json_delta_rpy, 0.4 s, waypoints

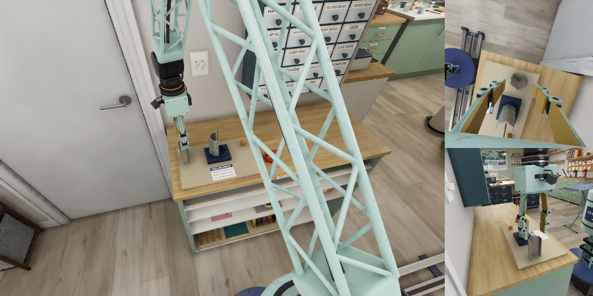R 752 198 159, 0 0 -100, 99 12 0, 80. Camera 58 190 793, 67 -17 -72, -25 -97 0

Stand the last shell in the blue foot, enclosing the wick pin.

{"arm": {"position": {"x": -0.5, "y": 0.2, "z": -60.4}}}
